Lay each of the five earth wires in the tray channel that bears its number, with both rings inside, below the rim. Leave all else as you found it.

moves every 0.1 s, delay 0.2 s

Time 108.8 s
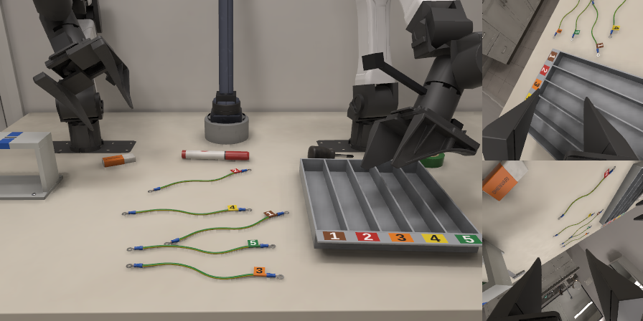C523 R443560425545572446589460521075 L549563393458572445474549583075

hold
L497499500499502498500
L493499500498505496500
L485497501494511491500
L476495501490518485460
L465493501484526479460
L457491501479533475469
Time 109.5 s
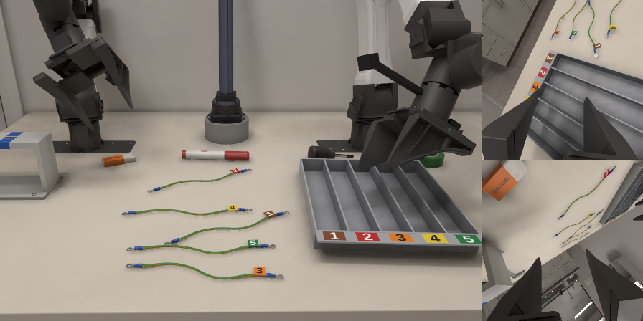C523 R443560425545572446589460521075 L545563394456573447483551584053

L452492500475539471500
L449494501472543469500
L447498501471546467500
L447502502471547466500
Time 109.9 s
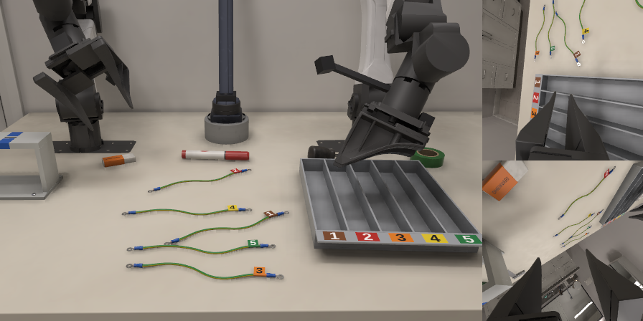C523 R443560425545572446589460521075 L532563397453574451517562577022

L449506504472548466500
L451507507473548466500
L451506508474549467500
L451505510475549468500
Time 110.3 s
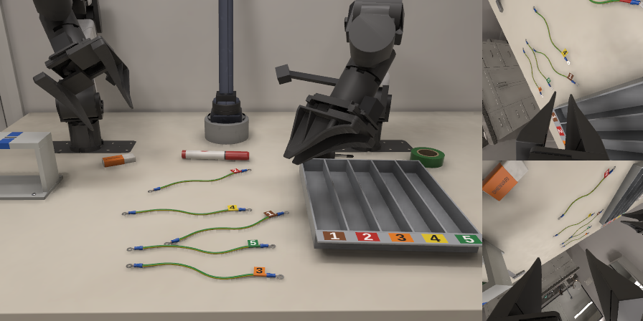C523 R443560425545572446589460521075 L511563401451575456568564535022

L449506512475549469500
L449506512475549471500
L447507512474549472500
L445507510473549474500
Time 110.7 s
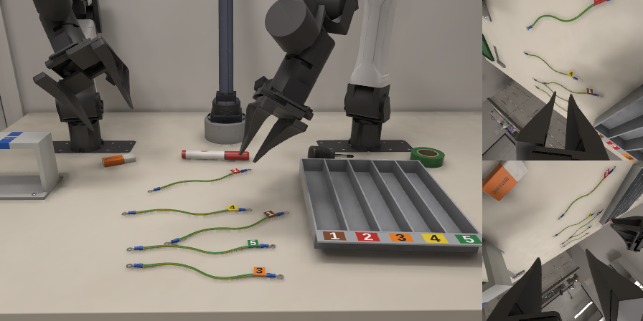C523 R443560425545572446589460521075 L493563405450578461587547483022

L443509508473548477500
L443511507473547480500
L447517506475542484500
L455522506478536487500
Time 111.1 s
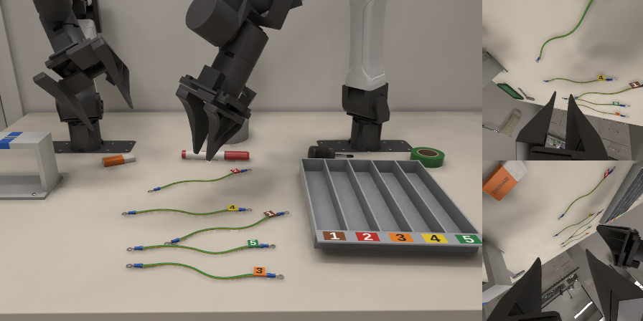C523 R443560425545572446589460521075 L474565410448579466575521437022

L467526504483527491500
L479527501488519493500
L488522498
L493516497494506498500
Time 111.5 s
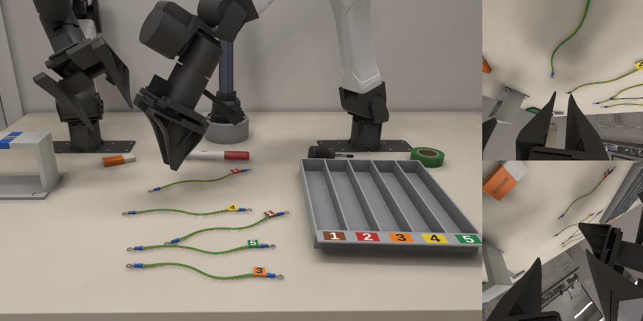C523 R443560425545572446589460521075 L463573414448580470553503415022

L497511497496503498500
L499510498
hold
hold
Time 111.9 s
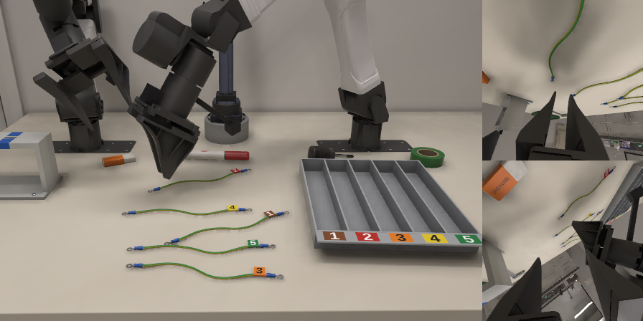C523 R443560425545572446589460521075 L461574413446579469549500413022

L499510500499501498500
L491507501500499502500
L480505502500498506500
L471506504500498508500
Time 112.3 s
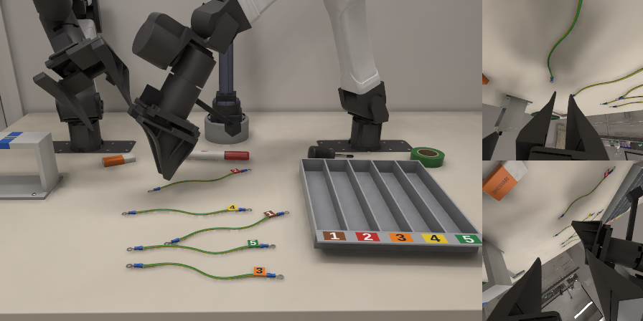C523 R443560425545572446589460521075 L461574413447579469549499413022

L467510506500498509500
L474518507
L484525505501498504500
L494527503501498501500
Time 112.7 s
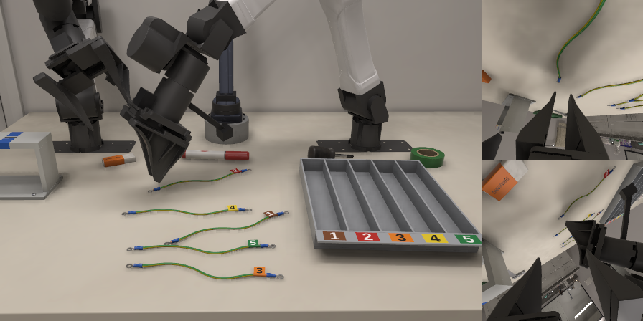C523 R443560425545572446589460521075 L456576415443576469550502413022

L502529503
L506528503502498497500
L506523503502498497500
L504518502
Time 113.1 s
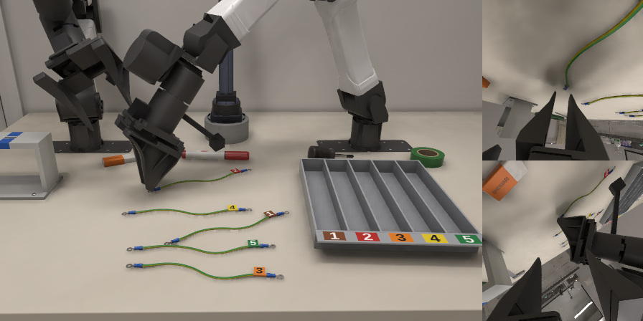C523 R443560425545572446589460521075 L454582416442575469550503413022

L504518502501499497500
hold
hold
L504518502501499497484
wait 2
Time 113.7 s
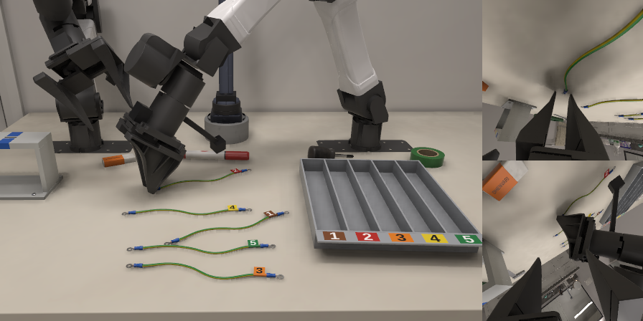C523 R443560425545572446589460521075 L454582416442575468551503414012

L507520506
L507516506
L507511506
L508502507
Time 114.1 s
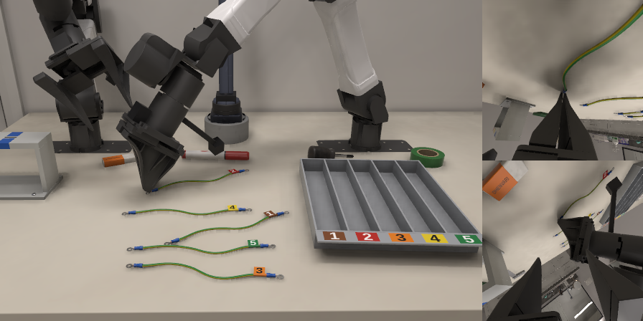C523 R443560425545572446589460521075 L453581415441574467551503414003

L509489507
L510473507503499495500
L512454507503498495500
L514437504503495497500
L517425499502491499500
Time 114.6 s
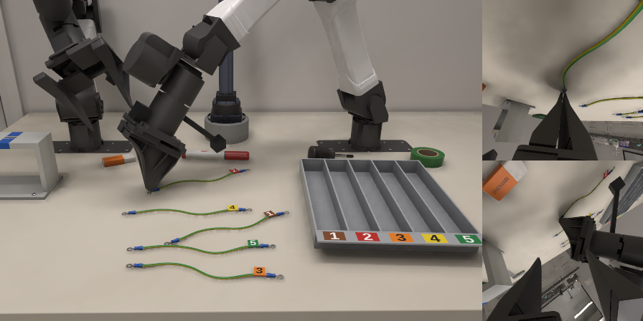C523 R443560425545572446589460521075 L455580416445577469551502414003

L528427492502486500500
L543440485503480498500
L560459477504475496500
L573477468505470495500
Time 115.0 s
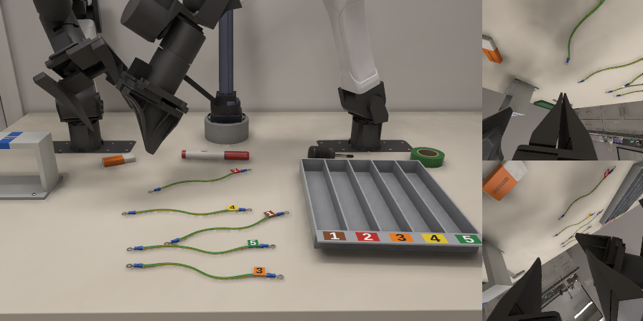C523 R443560425545572446589460521075 L458559415445576466558505418003

L580488463504468496500
L585496463503468497500
L588503465503469498500
L586504467502470498500
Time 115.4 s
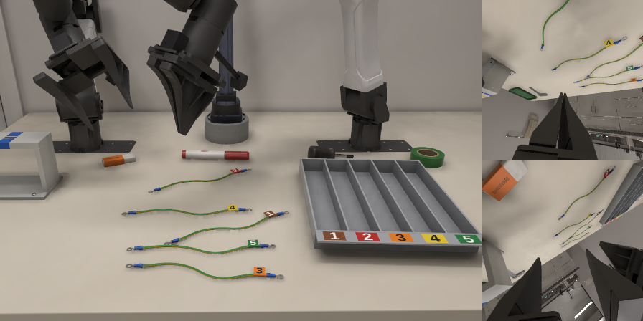C523 R443560425545572446589460521075 L478553403458578454578506437003

L583503467501472499500
L582501468501473500500
L581501469500475500500
L581501470500476500500
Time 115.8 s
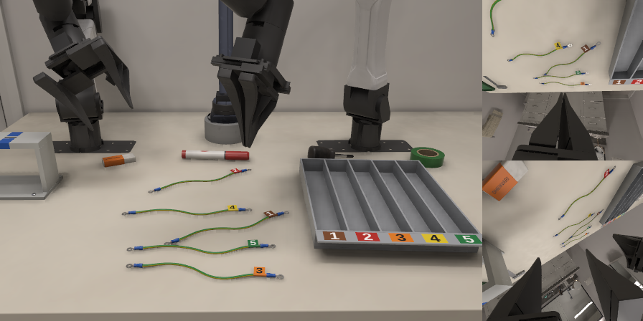C523 R443560425545572446589460521075 L500554393472580447591505459003

L574502473500478500500
L565502476499481500500
L552501481499486501500
L538500486499490501500
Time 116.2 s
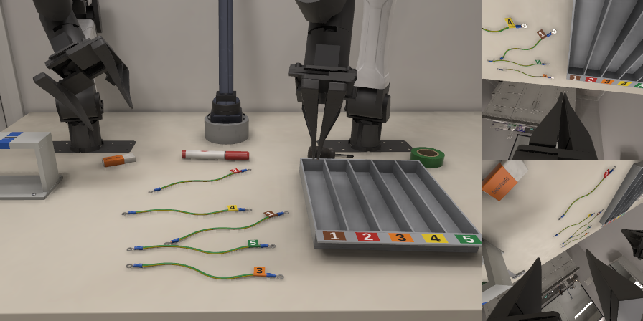C523 R443560425545572446589460521075 L527555382488581442599505487003

L524498491
L511498495498498501500
hold
hold
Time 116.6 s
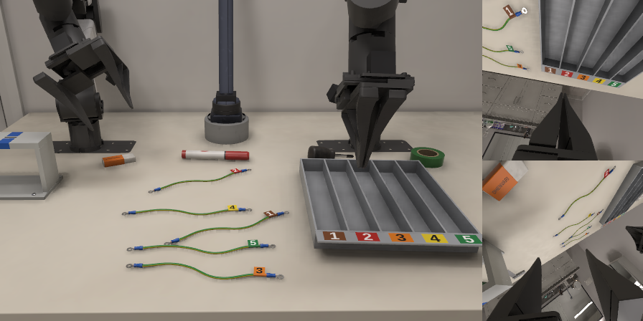C523 R443560425545572446589460521075 L537556378495581441600505497003

hold
L491499504498504501519
L480501509498508501500
L462503518498514500500
L444504526497521500500
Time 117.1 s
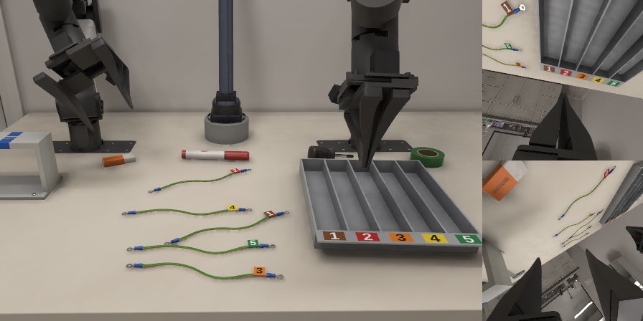C523 R443560425545572446589460521075 L537556378494580441600505497019

L430504532496525500500
L424505535495527501500
L421504534494528502500
L421504533494528502500
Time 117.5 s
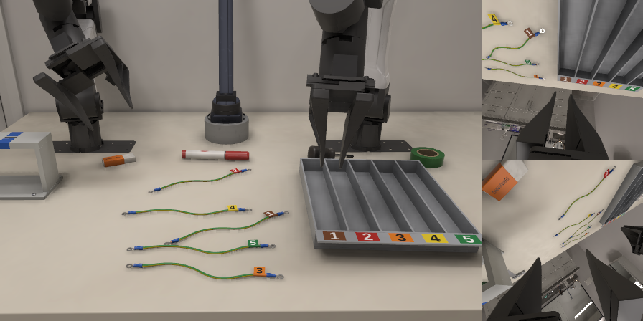C523 R443560425545572446589460521075 L521559386483580443597504478022

L419504531494529502500
L417508532494529502500
L415511533495530501500
L412508533495531503500
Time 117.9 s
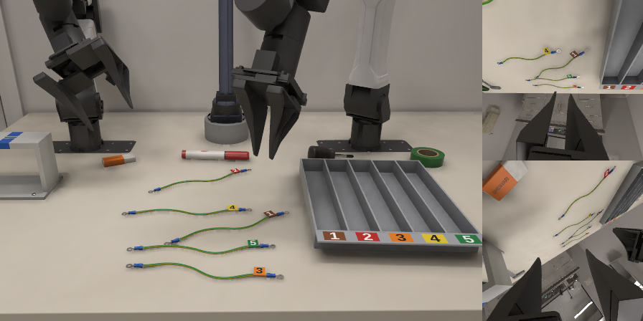C523 R443560425545572446589460521075 L497560398466578447587504451022

L411505532495531505500
L414507532495530505500
L425515529496527504500
L441524524497523502500
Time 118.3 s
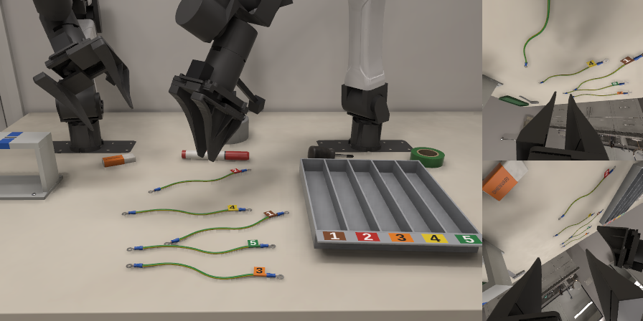C523 R443560425545572446589460521075 L474564409452577457569503428022

L463531517499517500500
L482533511500511498500
L493526506500507498500
L497519504
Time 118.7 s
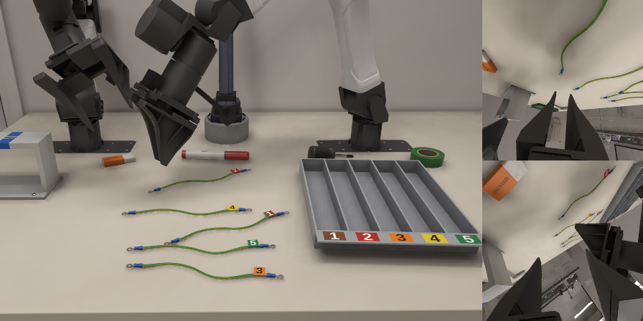C523 R443560425545572446589460521075 L459572417444576467553502415022

L500516503501503498500
hold
hold
hold
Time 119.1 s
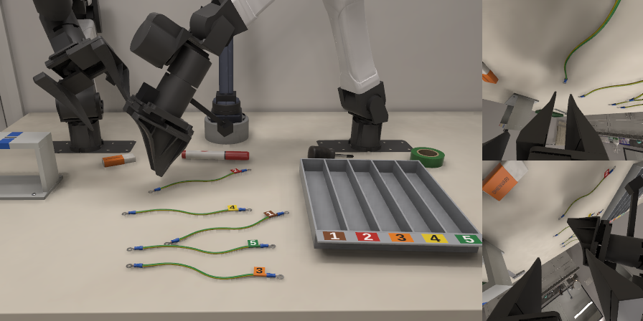C523 R443560425545572446589460521075 L458575418443576468550501413022

L497512500500503501500
L494516498500503502500
L494522497
L497528498
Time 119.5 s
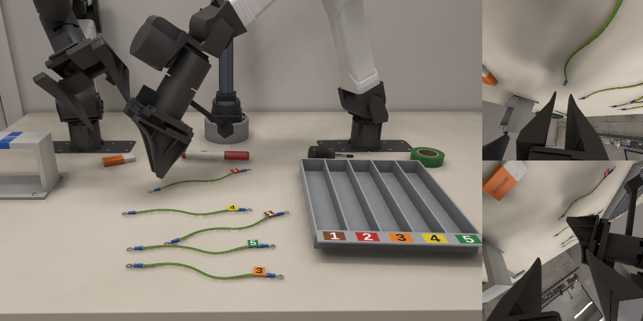C523 R443560425545572446589460521075 L457575418443576469550502413022

L501529499
L504526499501501498500
L504521500501501498500
L503517500
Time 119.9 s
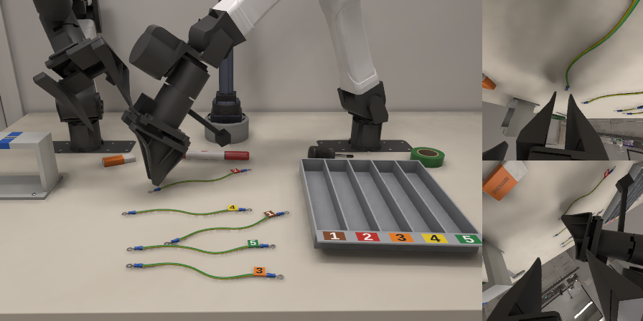C523 R443560425545572446589460521075 L457580417442576470548502413022

hold
hold
L502515500501501499485
hold
hold
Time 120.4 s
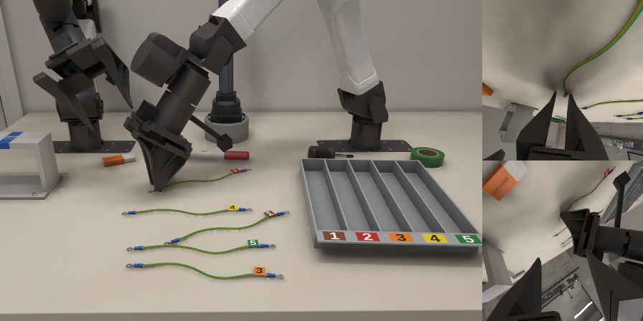C523 R443560425545572446589460521075 L457582417442576470549502413017

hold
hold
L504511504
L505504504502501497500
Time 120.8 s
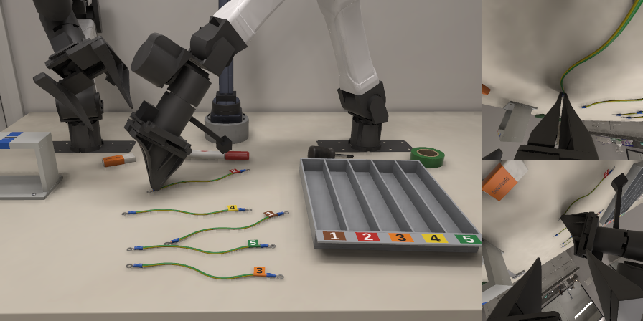C523 R443560425545572446589460521075 L456582417441575469549502413005

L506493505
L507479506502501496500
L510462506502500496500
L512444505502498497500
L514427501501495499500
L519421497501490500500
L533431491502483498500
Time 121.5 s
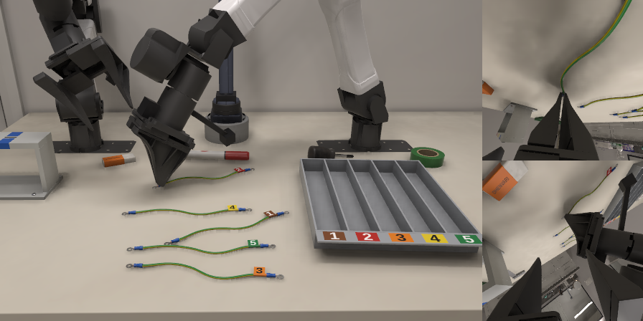C523 R443560425545572446589460521075 L459576418445578471549501413005

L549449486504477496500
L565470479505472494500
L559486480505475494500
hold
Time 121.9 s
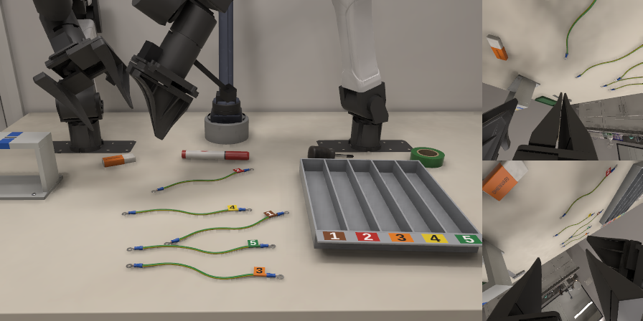C523 R443560425545572446589460521075 L462556416445576466556503417003

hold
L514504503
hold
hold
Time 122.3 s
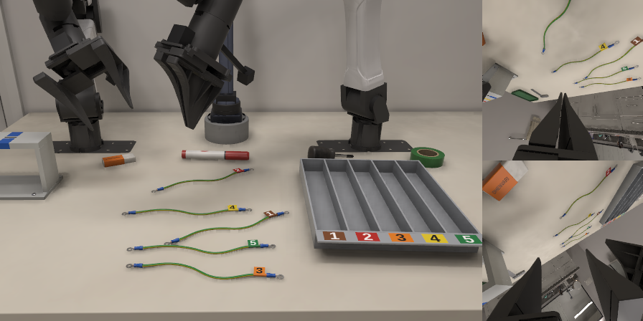C523 R443560425545572446589460521075 L475552410455579458571504430003

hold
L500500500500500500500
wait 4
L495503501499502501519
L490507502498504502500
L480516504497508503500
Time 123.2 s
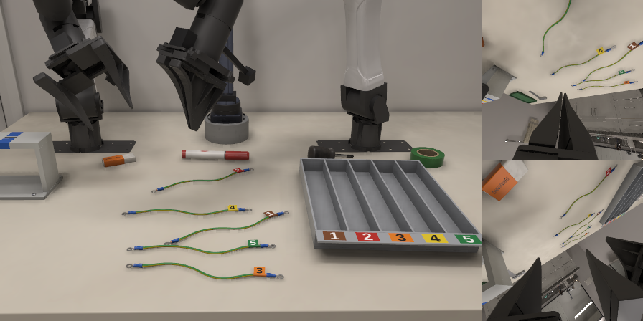C523 R443560425545572446589460521075 L475553410456580459572504430003

L470526506496512504500
L462535510495516505500
L457542512495519505500
L460547514496519504500
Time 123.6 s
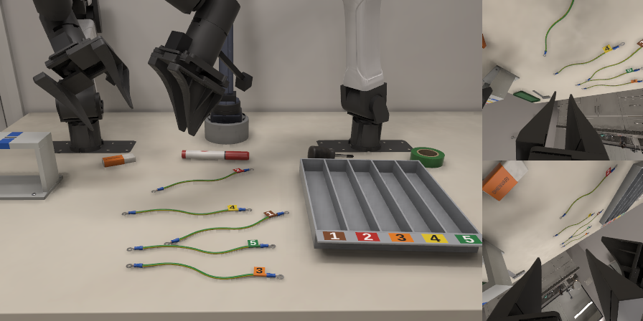C523 R443560425545572446589460521075 L470556411451577459567503426022

L464547515497518503500
L473543514498515501500
L482538513499511499500
L490530510500508498500
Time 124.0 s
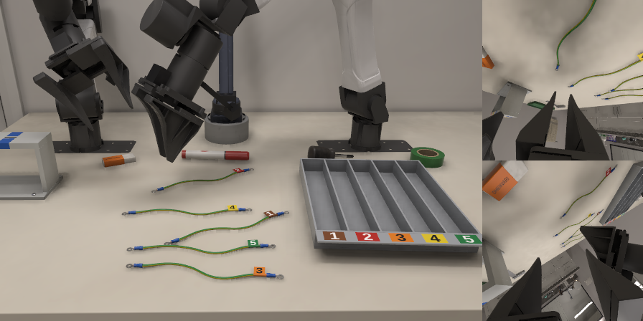C523 R443560425545572446589460521075 L461570416444576466555502416022

L496522507
hold
hold
hold
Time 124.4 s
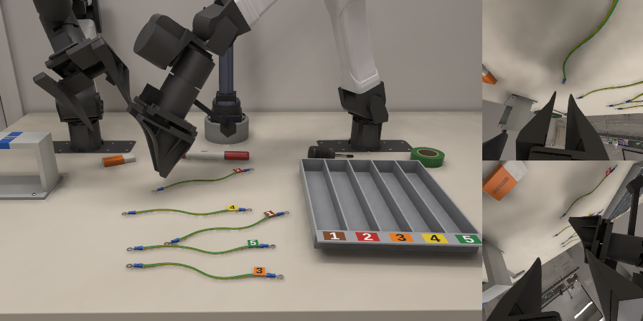C523 R443560425545572446589460521075 L459575418444576468550502414022

hold
L496514501501501501500
L494519500501500502500
L495526500
L499531501503499500500
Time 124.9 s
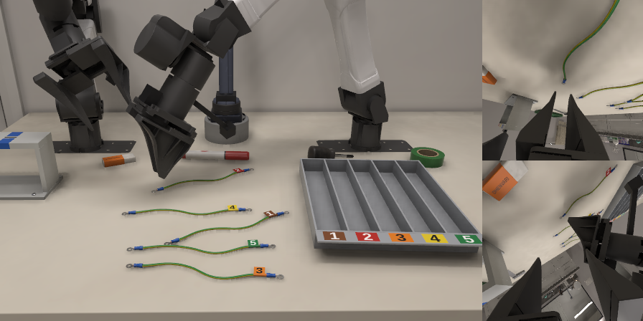C523 R443560425545572446589460521075 L458575417442575468550502414022

L502530503
L503524504503499499500
L502517503
hold
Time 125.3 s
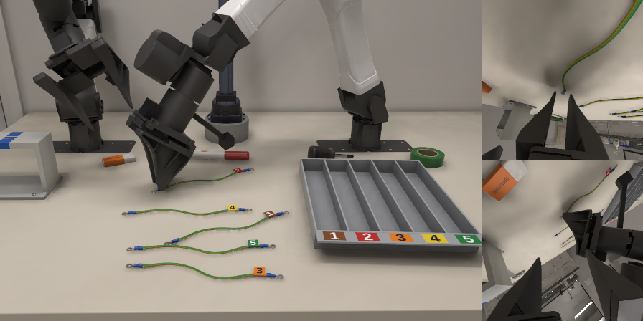C523 R443560425545572446589460521075 L458582417443576469551502414022

hold
L501513503502499500484
hold
hold
hold
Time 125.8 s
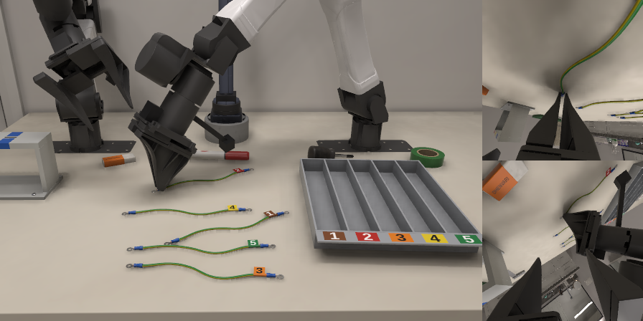C523 R443560425545572446589460521075 L458582417442575467551502414004

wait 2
L503509505
L503502505
L504491506503500498500
L505478506
L508460506503499497500
L509442504502497498500
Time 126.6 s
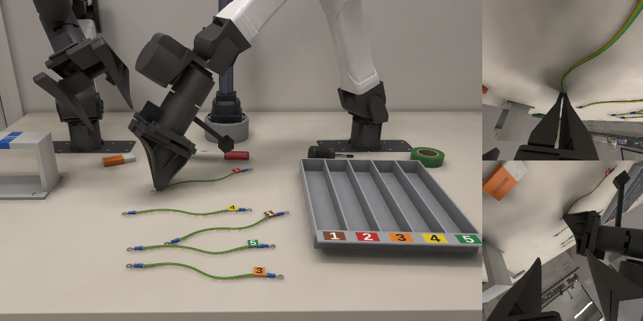C523 R443560425545572446589460521075 L458581417443576468552502414005

L511427499502494500500
L518423495501490500500
L533434490502484498500
L550451485504478494500
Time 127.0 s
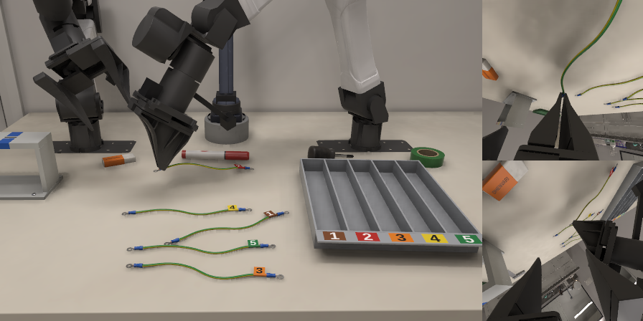C523 R443560425545572446589460521075 L459566417444576467554503416005

L567471477505472493500
L577484471505469493500
L582491469504467494500
L585498469503467496500
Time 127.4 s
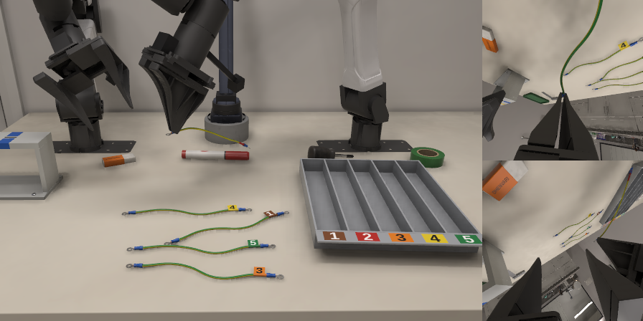C523 R443560425545572446589460521075 L470554412451578461567504426005

L587503470503468496500
L586505470503470497500
L583504469502471499500
L581501469500473500500
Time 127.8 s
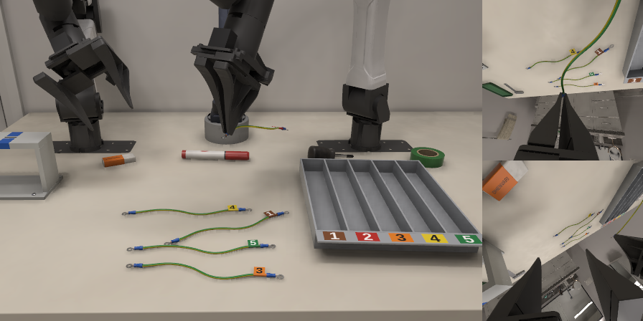C523 R443560425545572446589460521075 L493553401468580450586504450005

L579501470499474501500
L576500472498476501500
L567500473498479501500
L556499475497483501500
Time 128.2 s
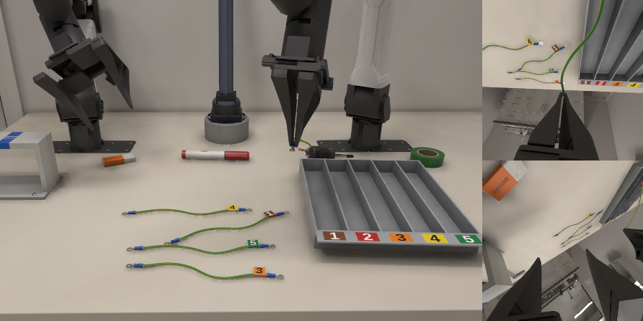C523 R443560425545572446589460521075 L521554390485581444598503479005

L541498480497487501500
L529499486497492501500
L517499492498496501500
hold
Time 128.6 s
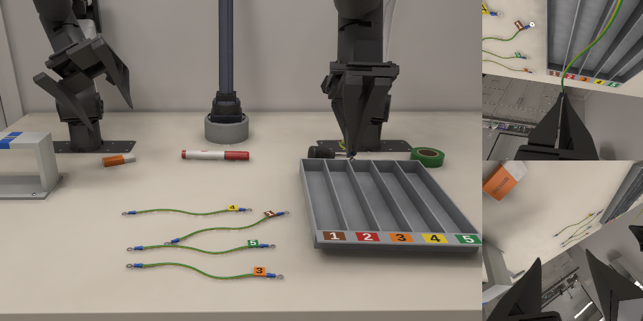C523 R443560425545572446589460521075 L536554383495581441600503496005

hold
hold
hold
hold
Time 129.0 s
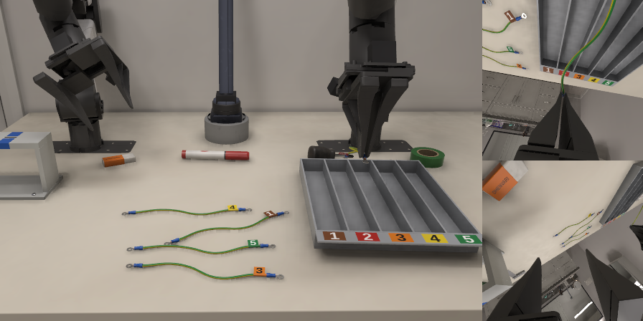C523 R443560425545572446589460521075 L538554382496580441600504498005

hold
hold
hold
hold
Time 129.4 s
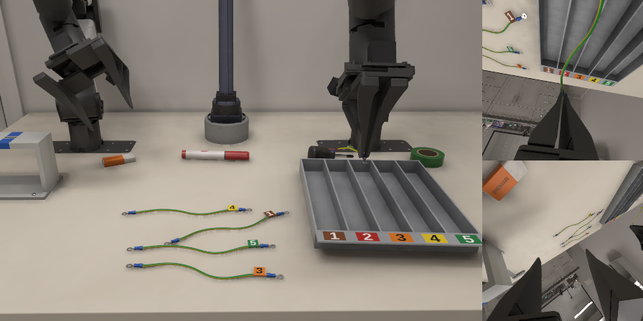C523 R443560425545572446589460521075 L538554382496580441600504498005

hold
hold
hold
L500501496496499501500
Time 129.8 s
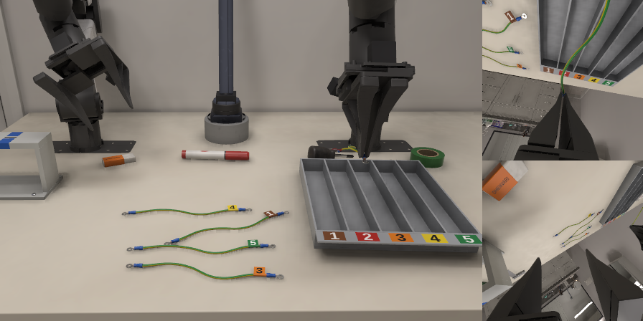C523 R443560425545572446589460521075 L538554382496580441600504498005

L500504493494497501500
L499514492
L499523492494497501500
L499531489
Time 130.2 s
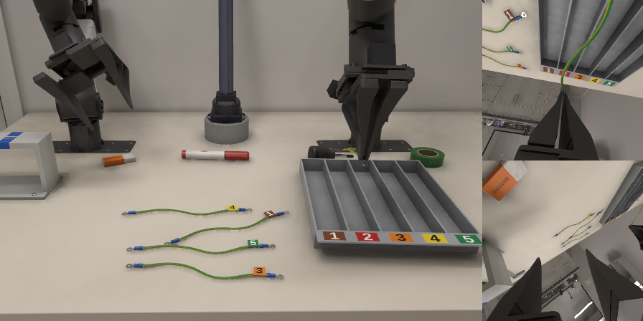C523 R443560425545572446589460521075 L538555381496580440600504498005

L498537487495499500500
L498542484
L499546483496500499500
L502548489498500498500
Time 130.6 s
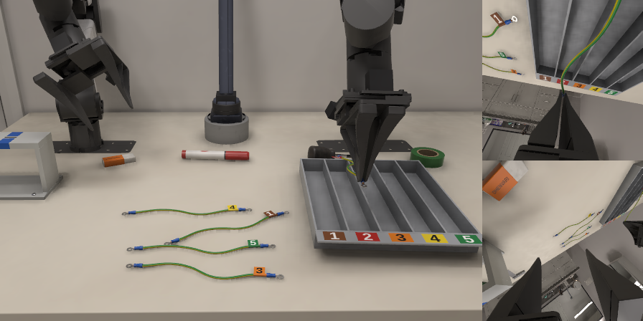C523 R443560425545572446589460521075 L538565380497578438600504499005

L505545496500500497500
L506535499501500497500
L506525501501500497500
L505515499
